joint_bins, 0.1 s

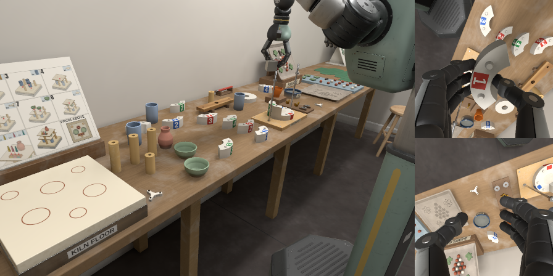R joints -28 138 27 105 -68 37 45, 501 -370 352, 0 0 -100, 0 100 0, 49, tips 0 -35 144, 23 33 146, 0 33 146, -23 33 146. L joints 128 26 -113 119 -70 27 39, 443 101 306, 0 1 -100, 78 62 0, 26, tips 0 20 143, 23 -20 146, 0 -24 146, -23 -20 146. Torso joints 757. Base. Camera -412 1003 536, 74 -51 -44, -55 -84 5

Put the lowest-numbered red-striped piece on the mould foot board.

128 128 128 128 128 128 128 102 128 128 128 128 128 128 128 128 128 128 128 128 130 118 135 122 127 135 133 23 128 128 128 128 128 128 128 128 128 128 128 128 128 128 128 128
